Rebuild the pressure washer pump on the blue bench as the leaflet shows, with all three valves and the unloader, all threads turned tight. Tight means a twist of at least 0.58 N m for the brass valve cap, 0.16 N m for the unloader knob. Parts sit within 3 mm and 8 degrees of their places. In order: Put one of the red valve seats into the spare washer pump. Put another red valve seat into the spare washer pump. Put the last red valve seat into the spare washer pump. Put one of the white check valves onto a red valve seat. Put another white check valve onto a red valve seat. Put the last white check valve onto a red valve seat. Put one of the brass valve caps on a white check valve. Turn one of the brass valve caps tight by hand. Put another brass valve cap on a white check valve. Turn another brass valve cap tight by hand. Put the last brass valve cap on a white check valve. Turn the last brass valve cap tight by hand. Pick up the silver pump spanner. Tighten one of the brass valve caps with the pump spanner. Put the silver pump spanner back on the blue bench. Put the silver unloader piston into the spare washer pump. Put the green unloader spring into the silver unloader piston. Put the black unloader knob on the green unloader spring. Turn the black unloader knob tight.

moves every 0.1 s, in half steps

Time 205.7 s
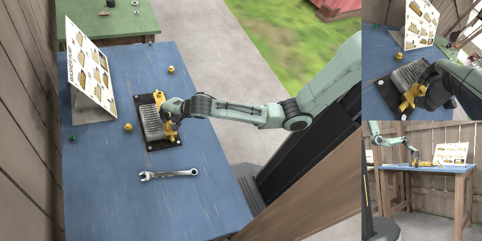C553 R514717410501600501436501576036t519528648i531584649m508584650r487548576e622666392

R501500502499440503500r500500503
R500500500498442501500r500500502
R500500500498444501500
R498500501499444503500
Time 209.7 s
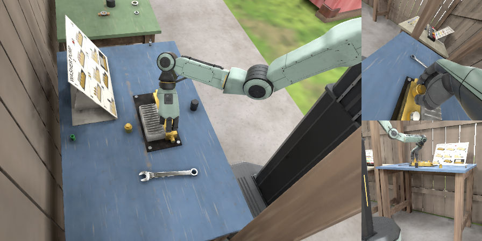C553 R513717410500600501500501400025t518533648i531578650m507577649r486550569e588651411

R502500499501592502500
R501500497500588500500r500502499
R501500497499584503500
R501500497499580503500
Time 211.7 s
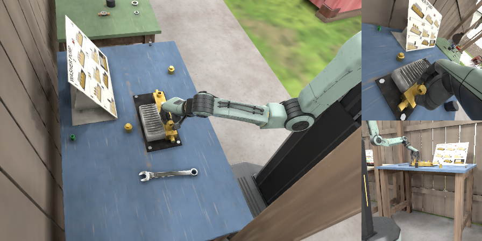C553 R514717410500600499437501578025t519533648i531578650m507577649r486552567e621665391

R497500499502572499500
R497500499501576497500
R497500499501582497500
R497500499501584497500
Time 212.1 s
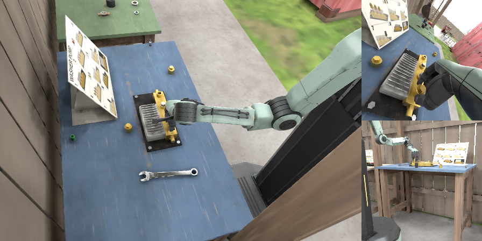C553 R514717410500600499489501599025t519533648i531578649m507576649r486552567e605661389

R497500499501584497500
R498498501501580497500t501510498i499495499m501496499
R498498501499550498500t501504500i500498500m500499500
R498498501499514498500t500499500i500501500m499500500
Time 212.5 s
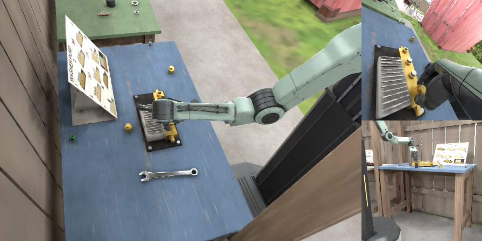C553 R514717410500600500548500588025t518533648i531578650m508577650r486552567e588653388

R498498501499496498500m499500500
R500500500500488500500i500501500m500501500
R500502500500462500500t501500500i500501500
R499502498500432500500t501498500i500503500m500503500
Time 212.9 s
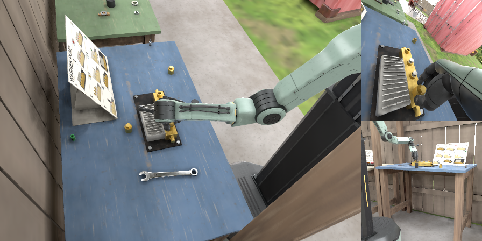C553 R514717410500600499536501593029t519531649i531579650m507578650r486552567e592655388

R500500500500418500500t500496500i500503500m500504499
R503498501501414502500t500497500m500504499
R503498501501414502500t500499500i500502500r500499502
R500500500501420502500m501502501r500498506
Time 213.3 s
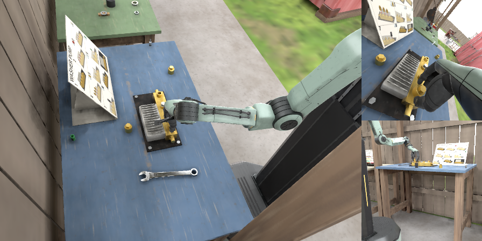C553 R514717410501600499481501598035t519528649i531582650m507582649r486552567e611663390

R499502498501426502500r500499506
R500502500501430502500i500501500r500499507
R500500500499436503500r500499506
R501498502499440503500r500498505
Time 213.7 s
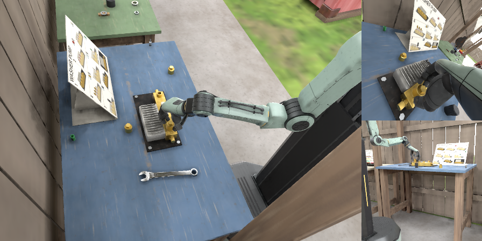C553 R514717410501600501428500569036t519528649i531584650m508584650r487550577e624666392

R501500502498442501500
R500500500498444501500
R498500501499444503500r500500501
R500500500501446502500
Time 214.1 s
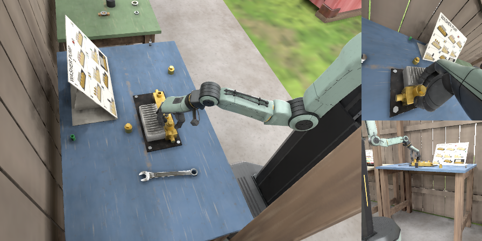C553 R513717410500600501405500532037t519528649i531584650m508584650r487548579e628667394

R500500500500446500500
R501500502497446499500
R501500502497444499500
R498500501498444501500
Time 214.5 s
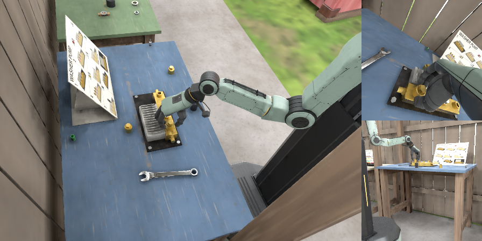C553 R514717410500600501401500490037t519528649i531584650m508584650r487548580e626666396

R498500501500444500500
R500502500499440498500
R500500500499434498500
R500500500499430498500
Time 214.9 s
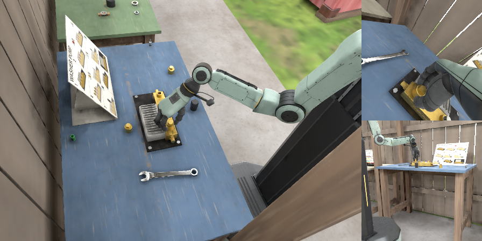C553 R514717410500600501416500446037t519528649i531584650m508584650r487549580e617664401

R501500502499426498500
R501500502499420498500
R498500501499416498500
R498498501499414498500
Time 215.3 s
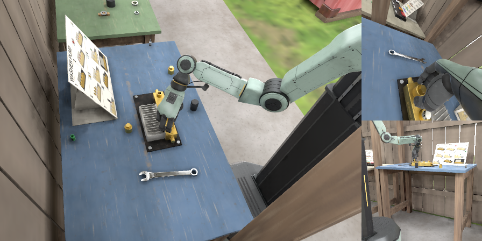C553 R514718410499600501461500408037t519528649i531584650m508584650r487549580e601658408

R500498500499412498500
R500498500501412497500
R500498500501412497500
R502498499501412497500
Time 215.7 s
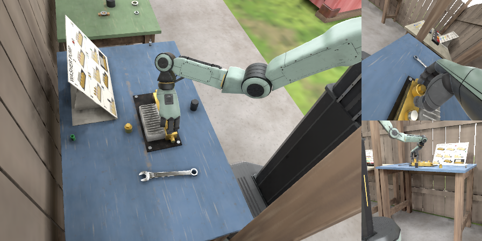C553 R513718411498600500526500404037t519528649i531584650m508584650r487549580e582646412

R502498499503412496500
R502498499503416496500t500501500i500499500m500498500
R501496497501448497500t500505500i500496500m500495500
R501496497502486499500m500495500
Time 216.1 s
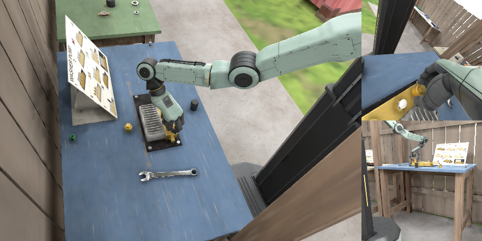C553 R513717410499600499574500432033t519530649i531583650m508582650r487549580e568635409

R503498501502504499500t500504500i500496500m500495500
R503500501502508499500t500499500i500496500m500495500
R500500500502508499500i500496500
R500500500502508499500t501502499i499500500m500499499
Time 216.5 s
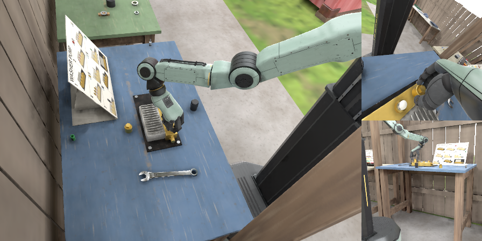C553 R514717410499600500571500429028t519530649i531578650m508577650r487549580e569636409

Rt501508499i499499500m500498499r500500498
Rt501512498i499496499m500495498r500500496
Rt501513497i500494498m500493497
Rr500500496
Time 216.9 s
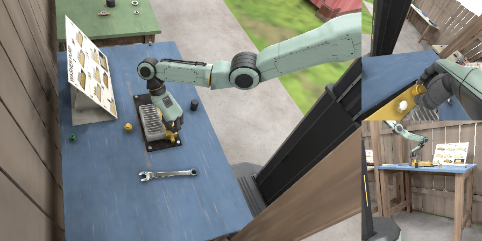C553 R513717410499600500569501428025t519533648i530578650m508577650r487549576e569636410

R500500500500504500500t502513497i499494498m500492497r500500497
R500500500500534500500r500500497
R501500502500568500500r500501497
R501500502498584501500t501511498m499494499r500501497
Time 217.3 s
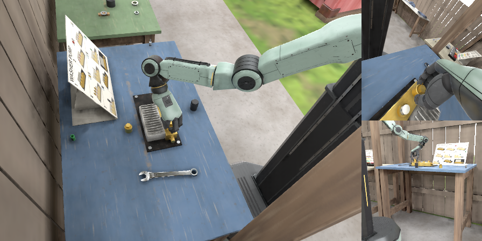C553 R513717410500600501548501412025t519533648i531578649m508576649r487549572e575641411

R503500501498588501500t501512497m499493498r500501497
R502500499498590501500r500501497
R502502499500590500500
R502502499501590502500t502513497r500501498
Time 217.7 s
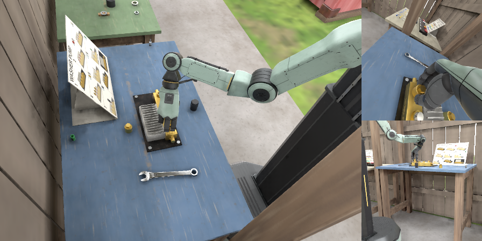C553 R513717410500600500491500400025t518533648i530578649m508576650r486550569e593654410

R502500499501588502500
R502500499499586503500
R502500499499580503500
R501500497501574502500
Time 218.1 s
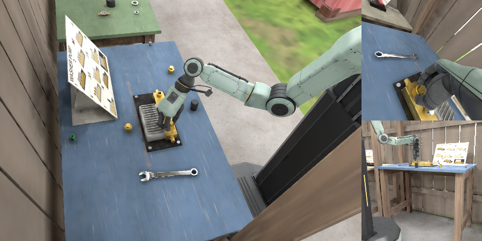C553 R514717411500600500427500432024t518533648i530577649m507576650r486551568e612663403

R499500498501570502500
R499500498501568502500
R501500497501562502500
R499500498501558502500
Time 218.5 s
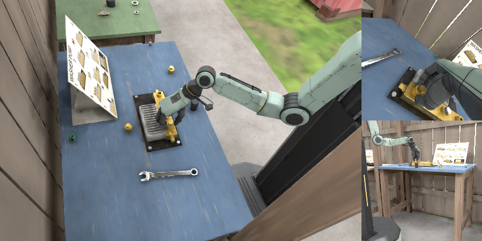C553 R514717410500600500403500476024t518533648i530577649m507576650r486551568e624666397

R499500498500556500500
R499500498502554499500
R499500498503554501500
R499500498503554501500
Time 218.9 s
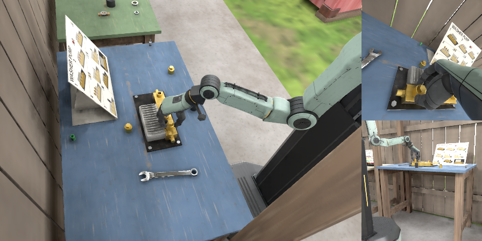C553 R514717411501600500402501518024t518533648i530577649m507576650r486551568e628667394

R499500498501554502500
R499500498500556500500
R499500498502556499500
R499500498502558499500
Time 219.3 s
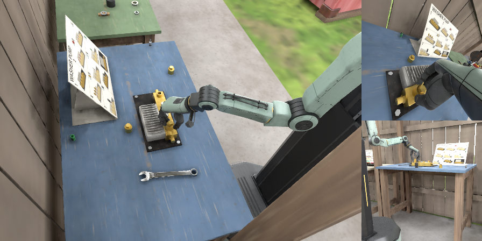C553 R514717410500600500418500557024t518533648i530577649m507576650r486551568e627666393

R499500498502558499500
R499500498502562499500
R499500498502570499500
R497500499501574497500
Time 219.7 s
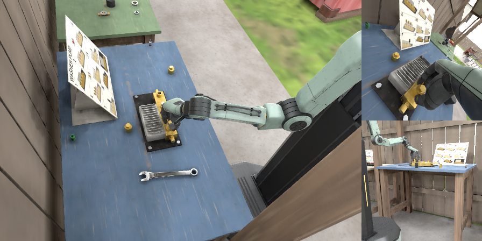C553 R514718410500600500454500589024t518533648i530577649m507576650r486551568e618665391

R497500499499576498500
R497500499501582497500
R497500499501584497500
R497500499501584497500
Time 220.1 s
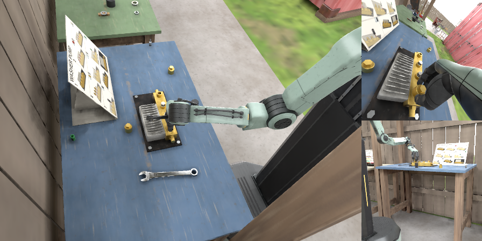C553 R514718410500600499513501599024t518533648i530577649m507576650r486551568e600659388

R498500501501580497500t502510498i500495499m500495498r500501500
R498500501501550497500t501504499i500498499m500498499
R500500500499514498500t501500500i500501500m500501500r500499500
R500500500500496500500t501499500r500499500
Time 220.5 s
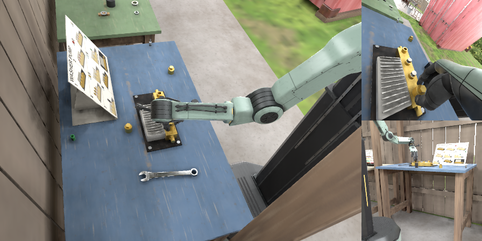C553 R514718410500600500548500588026t517532648i531578649m507577650r486551568e588653388

R500500500500488500500i500501500m500501500
R499500498500462500500t500499500i500501500
R497500499500432500500t500498500i500503500m500503500
R500500500500418500500t500496500i500505500m500506500r500499503
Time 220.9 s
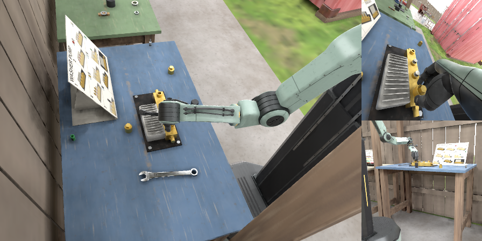C553 R513718410500600499529501596029t518531649i531579649m507579650r486551568e596657388

R503500501500414500500t501497500m500507499r500499506
R503500501501414502500m501504500r500499506
R500500500501420502500m501501500r500499507
R500500500501426502500t501500500r500499506
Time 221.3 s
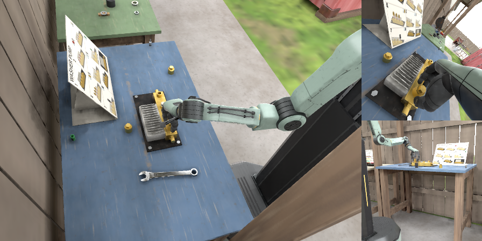C553 R514718410501600500459501591038t519528649i531584649m508585650r487549575e615664390

R500500500499430503500m500499500
R502500499499436503500r500500502
R500500500499440503500r500500501
R500500500498442501500r500500501
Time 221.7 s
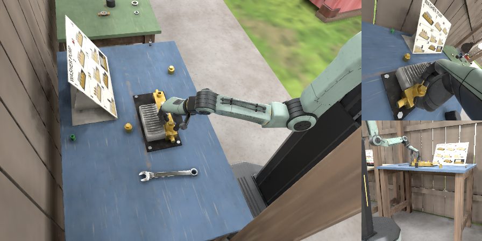C553 R513717410501600500420500560037t519528649i531584649m508584650r487549579e626666393

R501500502500444500500
R499500503501444502500
R500502500498446501500
R500500500498446501500
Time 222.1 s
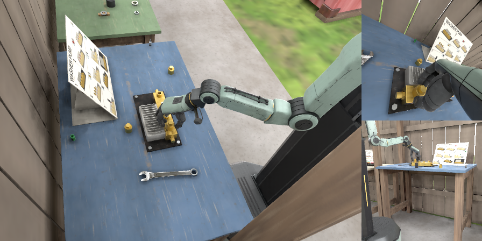C553 R514718410501600501404500527037t519528649i531584649m508584650r487549580e628667394

R500500500498446501500
R501500502498446501500
R501500502500444500500
R498500501500442500500
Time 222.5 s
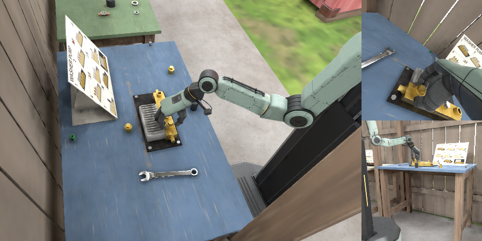C553 R514717410500600501402500479037t519528649i531584649m508584650r487549580e625666397

R500500500499440498500
R500500500499434498500
R498500501499430498500
R498500501499426498500
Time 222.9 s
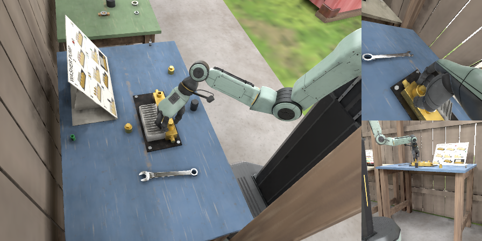C553 R514718410499600501424500435037t519528649i531584649m508584650r487549580e614663402

R500500500499420498500
R501500502499416498500
R501500502499414498500
R500498500501414497500
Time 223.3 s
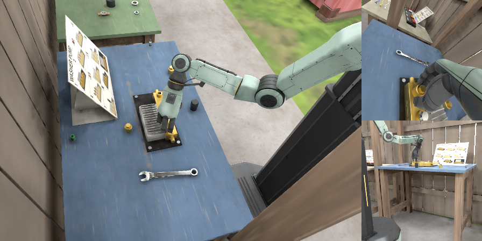C553 R514718410498600500477500403037t519528649i531584649m508584650r487549580e597656410

R500498500501412497500
R500498500501412497500
R499498498501412497500
R499498498503412496500
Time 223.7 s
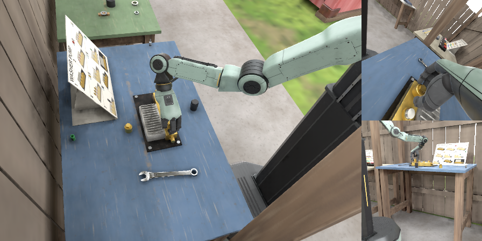C553 R513718411498600500534500406037t519528649i531584649m508584650r487549580e577643412

R502498499503416496500t500501500m500499500
R502498499501448497500t500505500i500497501m500495500
Ri500493501
R503498501502504499500t500504500i500494500m500495500
